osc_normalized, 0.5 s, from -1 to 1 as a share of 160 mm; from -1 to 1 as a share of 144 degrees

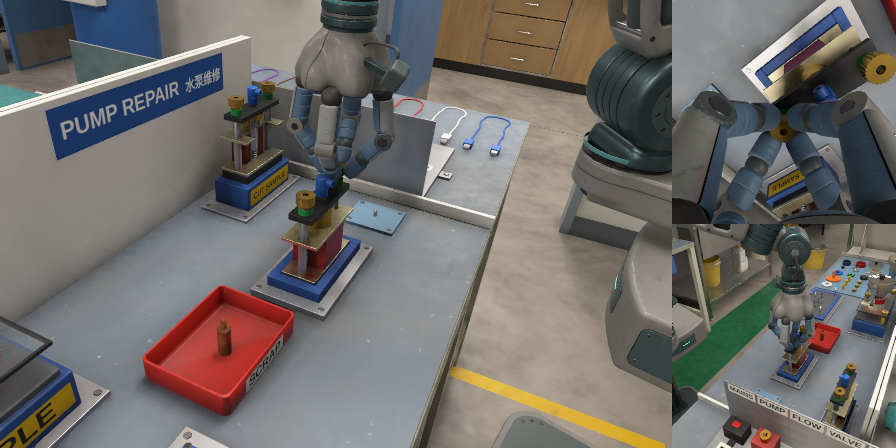R 505 236 141, 0 0 -100, 94 34 0, 14, tips 0 -17 156, 16 0 156, 0 16 156, -16 0 156. Camera 186 699 408, 47 -70 -54, -80 -60 7

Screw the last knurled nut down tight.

[-0.004, 0.002, -0.001, -0.001, 0.001, -0.447, 1.00, 0.000, 0.000, 0.000, 0.000, 0.000, 0.000, 0.000, 0.000, 0.000, 0.000, 0.000, 0.000]
